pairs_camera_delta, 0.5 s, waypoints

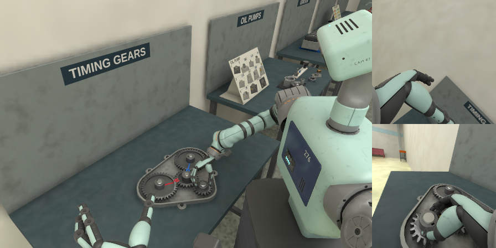R 68 242 1023, 3 100 -6, -100 3 -9, 37, tips 13 14 105, 20 65 106, 5 63 105. L -102 122 375, -24 -56 79, 97 -12 21, 81, tips 13 10 103, 18 -89 104, 3 -89 105. Camera 805, 2 -83 -55

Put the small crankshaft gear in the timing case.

R: position x=+1 y=-21 z=-14 grip=+19 thumb thumb_x=+0 thumb_y=-10 thumb_z=+0 index index_x=+0 index_y=+9 index_z=+0 middle middle_x=+0 middle_y=+10 middle_z=+1 | L: position x=+0 y=+0 z=+0 rotation rx=+0.0 ry=+0.0 rz=+0.0
